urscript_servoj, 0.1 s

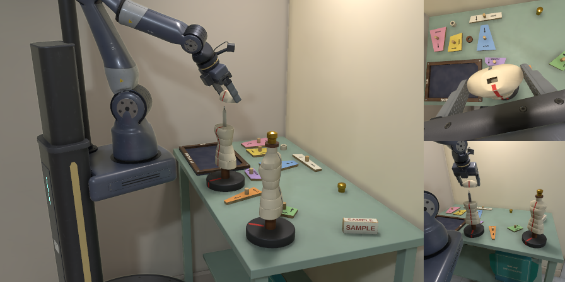R joints 38 -11 123 26 43 132, 341 -132 312, 54 -4 -84, -8 -100 -1, 87. Torso joints 487. Base. Camera -508 -1314 638, 52 79 -31, 83 -56 -2
servoj([0.6564, -0.1838, 2.1426, 0.4566, 0.7461, 2.3015])
rq_move(54)
set_torso([0.487])
set_base([0.000, 0.000, 0.0000])

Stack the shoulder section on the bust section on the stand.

servoj([0.6441, -0.2094, 2.1721, 0.4338, 0.7384, 2.3226])
rq_move(63)
